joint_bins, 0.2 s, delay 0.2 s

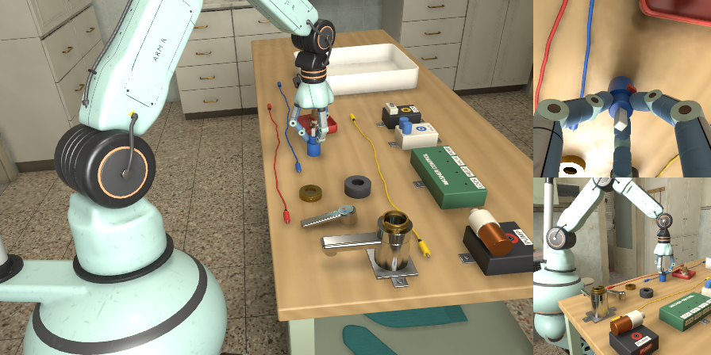R joints 39 29 96 8 48 49, 389 -326 51, 0 0 -100, -4 -100 0, 19, tips 0 -19 146, 15 9 145, -14 9 145. Torso joints 246. Base. Camera -596 -329 562, 84 11 -54, 9 -99 -7

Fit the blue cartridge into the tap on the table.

130 112 128 128 137 105 6 128 129 127 126 127 126 130 127 126 128 128 128 128
